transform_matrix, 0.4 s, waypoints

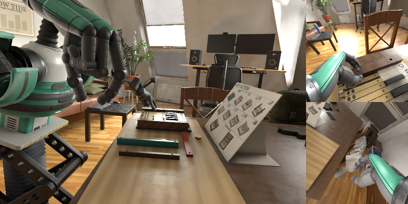R 421 -382 302, 1 0 -100, 100 -1 1, 21, tips 15 29 125, 24 65 126, 7 65 126, -10 40 66, -21 39 60. L 407 534 67, 50 9 -86, 10 -99 -5, 24, tips 16 -27 124, 24 -66 125, 6 -66 125, -10 -43 56, -22 -42 51. Base. Camera 545 -659 352, -12 97 -20, 99 14 5
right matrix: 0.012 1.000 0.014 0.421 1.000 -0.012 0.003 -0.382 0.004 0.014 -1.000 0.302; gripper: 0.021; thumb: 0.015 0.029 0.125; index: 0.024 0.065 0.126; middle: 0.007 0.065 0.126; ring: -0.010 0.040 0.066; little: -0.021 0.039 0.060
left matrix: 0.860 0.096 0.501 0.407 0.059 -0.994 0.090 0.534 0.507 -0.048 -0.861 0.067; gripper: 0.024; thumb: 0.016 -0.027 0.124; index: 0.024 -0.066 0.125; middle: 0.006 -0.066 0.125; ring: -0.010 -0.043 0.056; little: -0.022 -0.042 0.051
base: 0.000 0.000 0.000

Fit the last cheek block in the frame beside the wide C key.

right matrix: 0.012 1.000 0.014 0.421 1.000 -0.012 0.004 -0.383 0.004 0.014 -1.000 0.302; ring: -0.010 0.040 0.065; little: -0.022 0.039 0.059
left matrix: 0.859 0.096 0.502 0.407 0.059 -0.994 0.090 0.535 0.508 -0.048 -0.860 0.067; gripper: 0.028; thumb: 0.016 -0.024 0.124; index: 0.024 -0.068 0.125; middle: 0.006 -0.067 0.125; ring: -0.010 -0.044 0.056
